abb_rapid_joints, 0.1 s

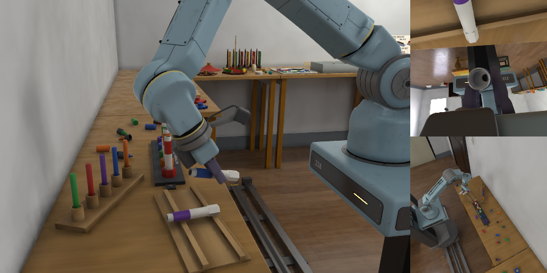R joints 6 49 31 103 -42 79 -1, 467 110 91, -50 -12 -86, 24 -97 0, 17. Torso joints 493. Base. Camera 589 703 361, -15 -94 -30, -99 16 0
MoveAbsJ [5.9,48.7,30.6,102.5,-42.4,79.1,-1.0], vmax, fine, tool0;
g_MoveTo 16.7;
Set_torso [493.3];
Set_base [0.0,0.0,0.0];

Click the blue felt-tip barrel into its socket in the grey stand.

MoveAbsJ [13.1,40.6,31.0,113.4,-42.1,64.0,0.7], vmax, fine, tool0;
g_MoveTo 0.0;
